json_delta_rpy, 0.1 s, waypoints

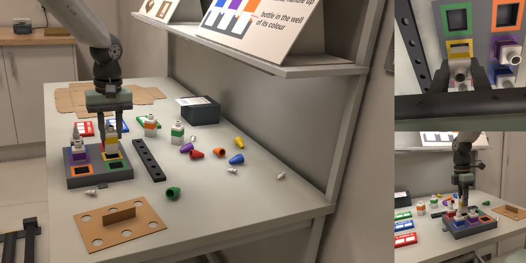R 419 156 92, 0 0 -100, -100 0 0, 31. Base. Camera 292 -695 465, 37 84 -39, 92 -38 5

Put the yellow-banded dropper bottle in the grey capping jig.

{"arm": {"position": {"x": 0.5, "y": -0.2, "z": -7.3}, "rotation": {"roll": 0.2, "pitch": 0.0, "yaw": -0.4}, "grip": 0.19}, "base": {"forward": 0.0, "left": 0.3, "turn_left": 0.0}}
